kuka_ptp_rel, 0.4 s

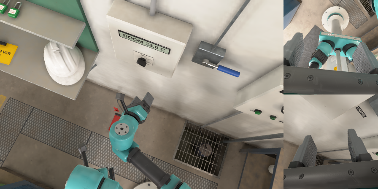R joints -34 42 76 -84 73 43, 753 -23 1301, 71 -55 -44, -6 -67 74, 60. L joints -31 13 77 -17 100 30, 497 185 1369, 0 0 -100, 0 -100 0, 94. Camera 554 33 2152, 25 -6 -97, -17 -98 2

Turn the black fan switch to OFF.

R: PTP_REL {A1 5.16, A2 10.56, A3 -10.21, A4 -20.00, A5 -4.04, A6 2.59}
L: PTP_REL {A1 -0.05, A2 -0.03, A3 0.04, A4 -0.01, A5 0.00, A6 0.04}
